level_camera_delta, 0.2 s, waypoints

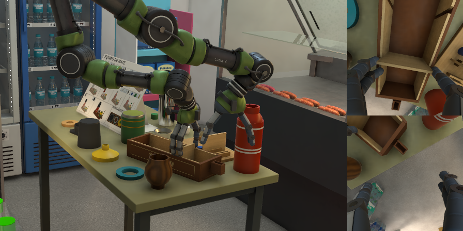R 186 505 1513, 0 100 0, 99 0 13, 126, tips 0 -75 146, 12 74 147, -12 74 147. L 70 589 1666, 0 100 -1, 57 1 82, 95, tips 0 59 145, 12 -57 146, -12 -50 147. Base. Camera 666, 1 28 96, 100 -5 0

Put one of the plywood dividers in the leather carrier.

R500500500 L500501500500500500486t500499500i500506500m500498500 B500500500
